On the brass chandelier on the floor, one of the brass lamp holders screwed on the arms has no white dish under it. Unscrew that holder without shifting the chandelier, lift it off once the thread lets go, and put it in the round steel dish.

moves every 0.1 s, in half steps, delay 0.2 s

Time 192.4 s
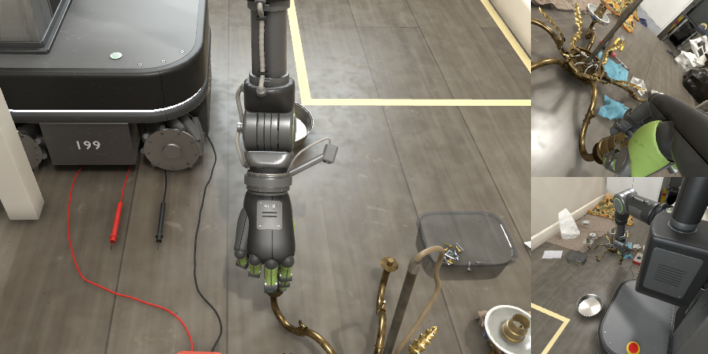C546 R507662360499600500509500400020t516532613i526568614m506568614r488546558l475544553e492545411

R501496501501428499500l500501499
R503496503500426497500
R501496501500426497500
R501496501500426497500
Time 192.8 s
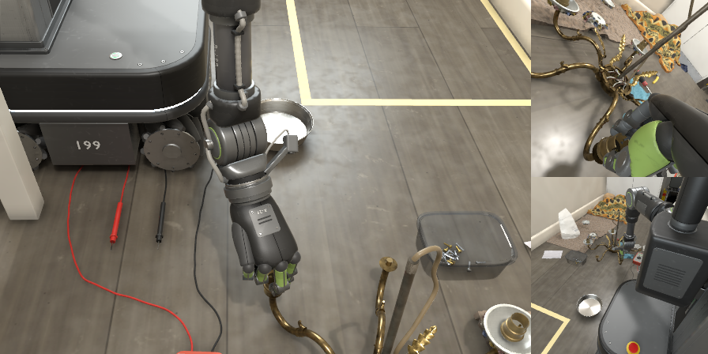C546 R507662360499600500556500417019t515532613i525568613m506568614r488546556l475545551e480543396

R503496500501430499500r500501499
R501496499501438499500e424514460
R501496499499442499500
R500496497497444497500e465518487
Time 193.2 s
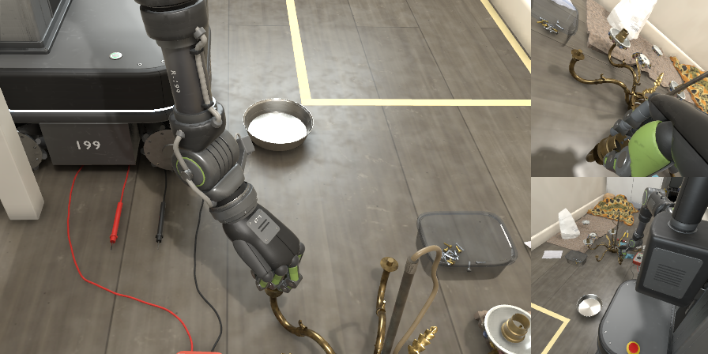C546 R507662360499600501588501453019t515532613i525567613m506568614r488547556l475545551e465544386

R500496494499446499500
R501496499500448500500
R501496501500452500500
R501494501501462499500
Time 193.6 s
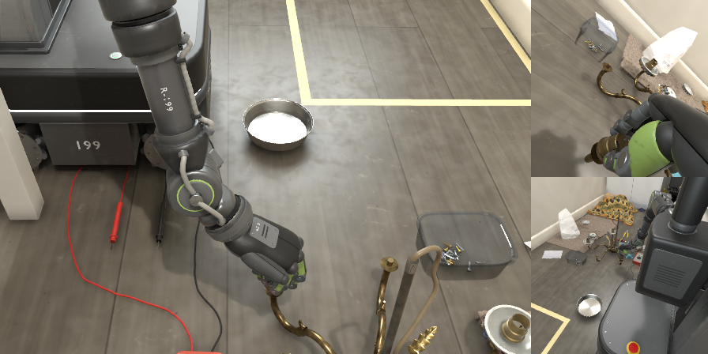C546 R506662360500600499600500490019t515532613i525567613m506568614r488547556l475545551e462547385

R500490503501480499500
R501488501
R501492501t503513496i500496499m500493497r499501499
hold
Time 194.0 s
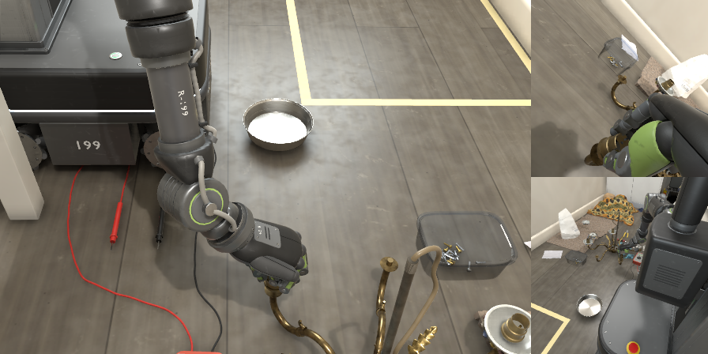C546 R506661360500600500600500508019t515532613i525567613m506568614r488547556l475545551e466548387

Rl500501500
Ri499497500m500494499
R500496500t502513496i499499500m500495499
R500486500
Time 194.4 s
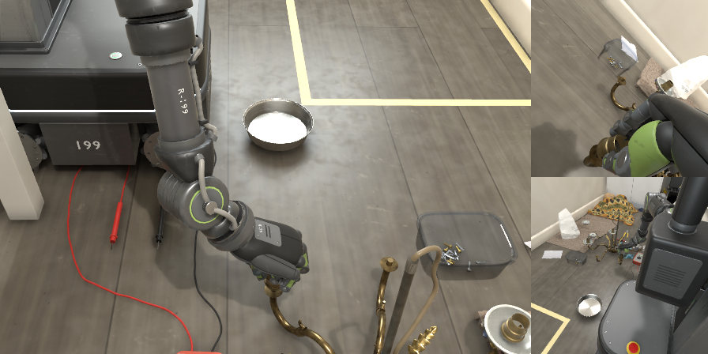C546 R507661360500600500600500508020t515531613i526566613m506567614r487548555l474546551e466548387

R500476503500498500500t502513496i500496499m500493497
R501462513500492500500i500495499
R500454525500486500500t502513496e501450504
R499450554500478500500t502514496e504442507
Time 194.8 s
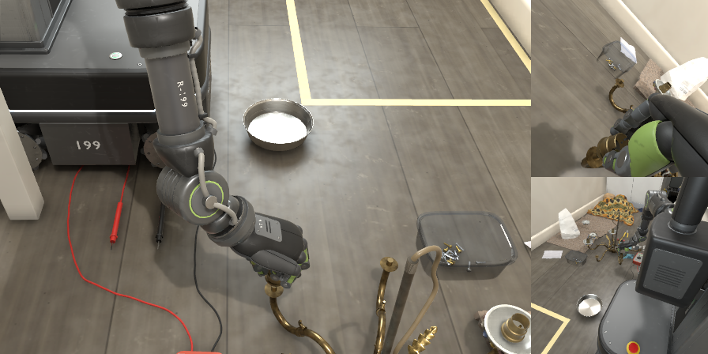C546 R507657361500600500600500510020t516532613i526568613m506568614r487548555l474546551e466544387

R498454581500470500500t502516495i499494499m500492498
R496460596500466500500t502518494i499493499m500491497
R496470602501466501500t502519494i499492499m500490497
R499480607501466501500e513464519
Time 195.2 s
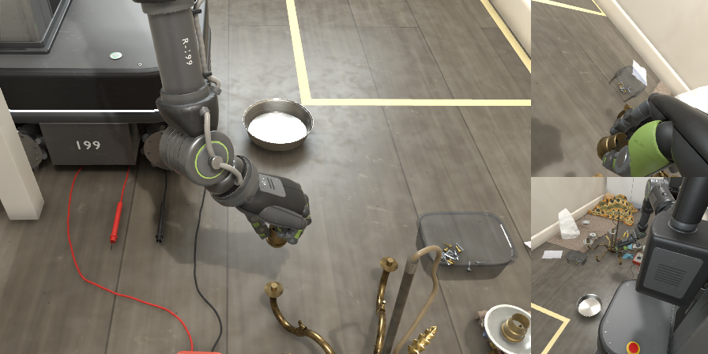C546 R506647375501600499596500529020t516532613i526568614m506568614r487548555l474546551e468531390

R499486607501466501500t502518493
R499490610500466500500
R499494610500466500500t503516494i499495499m500491497
R500498609501466501500t503513496i499496500m500492498e510496507
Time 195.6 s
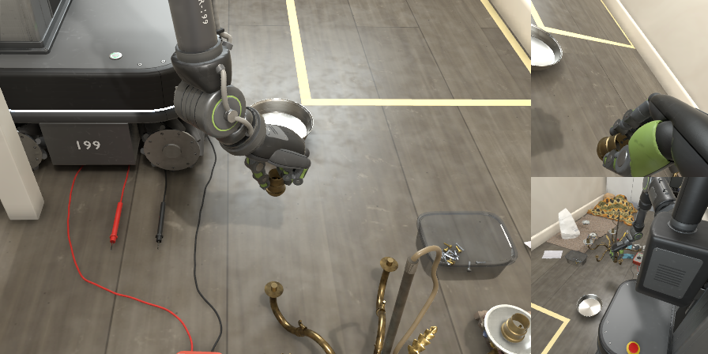C546 R506644397500600499586500551019t515532613i526567613m507568614r487548555l474546551e470525393

R500500609501466501500t503515495i499496499m500492497
R500504609500466500500t502515495
R500508606500468500500t502517494i499494499m499491497
R502512608503468500500t502519494i499493499m499490497
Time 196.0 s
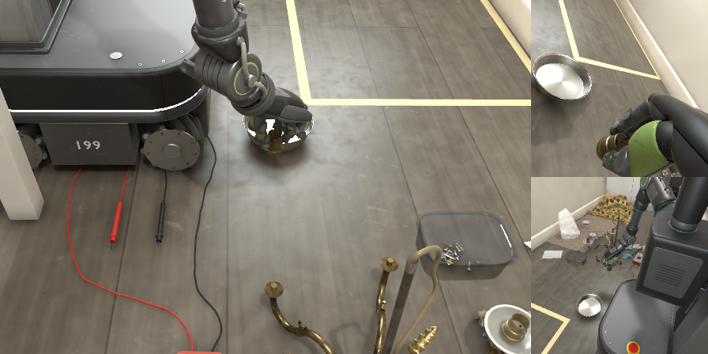C546 R506645420500600499571501570020t516532613i526568613m507568614r487548555l474546551e473524395

R503514606503468500500i499492499e523534506
R503520606500466500500m500489496e530542510
R505526605500466500500t503518493m500490496e542546523
R507534599500468500500t503516494i499494499m500491497e559544546
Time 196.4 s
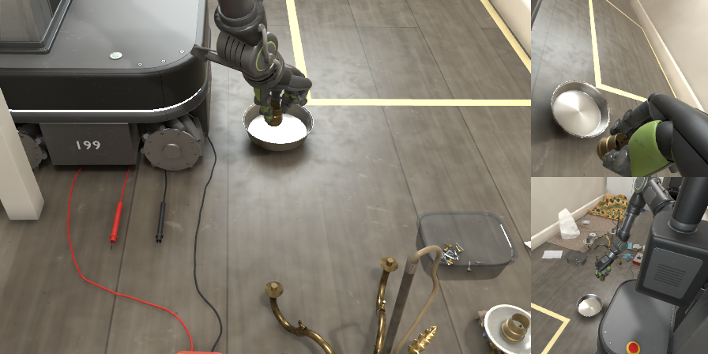C546 R507648442500600500552501585019t515532613i526567613m506568614r487548555l474546551e478531396

R509542595501468499500t503515495i499496499m500492497e566546564
R512548581501470499500t502514495
R513552565501474499500
R514550543501478499500t502514496i499497500m500493498
